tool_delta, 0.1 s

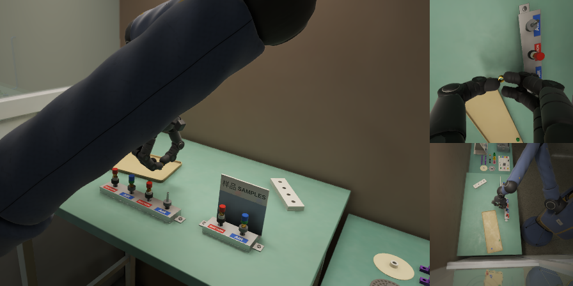R -115 421 849, 0 100 2, -71 1 -70, 3, tips 0 -14 158, 15 13 160, -15 11 160. Base. Camera 501, 3 37 93, 100 -9 0

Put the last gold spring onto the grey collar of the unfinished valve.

R539524491499501487499t500500500i500499500m500500500 B500500500
